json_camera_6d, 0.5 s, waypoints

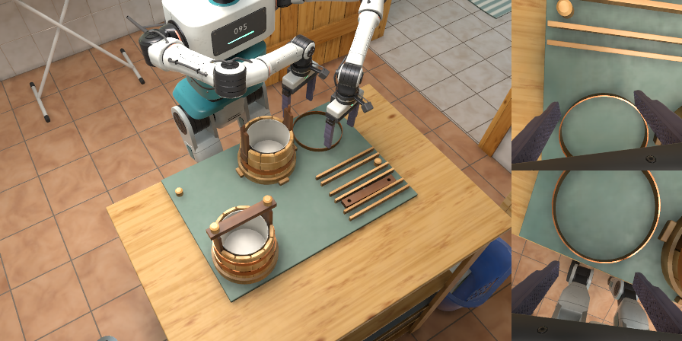R 148 -225 1642, 2 58 81, -69 60 -41, 112. L 278 -125 1564, 2 58 82, -69 60 -40, 112. Base. Camera 1282, -2 -58 -81
{"right": {"position": [0.148, -0.225, 1.642], "rotation": [0.723, 0.553, -0.414, -0.690, 0.596, -0.411], "gripper": 0.112}, "left": {"position": [0.278, -0.125, 1.564], "rotation": [0.721, 0.555, -0.414, -0.693, 0.599, -0.403], "gripper": 0.112}, "base": [0.000, 0.000, 0.000]}

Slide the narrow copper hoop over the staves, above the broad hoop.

{"right": {"position": [0.157, -0.190, 1.677], "rotation": [0.723, 0.551, -0.416, -0.690, 0.597, -0.409], "gripper": 0.112}, "left": {"position": [0.275, -0.099, 1.608], "rotation": [0.721, 0.551, -0.421, -0.693, 0.597, -0.405], "gripper": 0.112}, "base": [0.000, 0.000, 0.000]}
